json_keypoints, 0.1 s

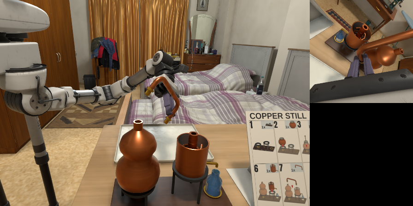R 711 -2 243, 14 -74 -66, -51 -62 59, 13. Base. Camera 667 -556 477, -1 94 -34, 100 3 3
{"arm": {"points": [695.0, 86.3, 322.4, 719.6, 8.1, 233.2, 702.9, -12.3, 252.5]}, "base": [0.0, 0.0, 0.000]}

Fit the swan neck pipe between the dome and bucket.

{"arm": {"points": [705.6, 69.4, 336.5, 728.0, -14.4, 252.9, 715.0, -25.7, 263.2]}}
